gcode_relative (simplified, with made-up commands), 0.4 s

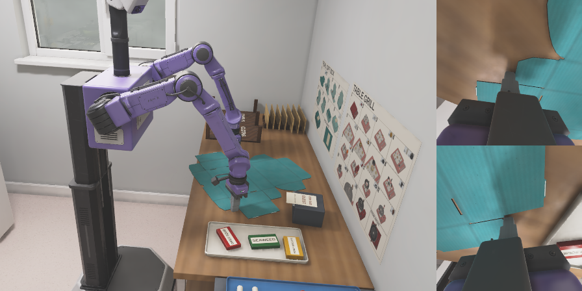R 526 -164 12, 0 0 -100, 48 -88 0, 0. L 493 288 13, 0 1 -100, 48 -88 0, 0. Base. Camera 497 -1323 835, -4 90 -43, 100 7 6

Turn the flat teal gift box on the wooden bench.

T1 G91 G1 X-33.9 Y15.6 Z0.5 A-0.1 B-0.1 C-9.1 S0.2
T2 G91 G1 X37.9 Y12.7 Z0.3 A0.0 B0.1 C-9.1 S0.2
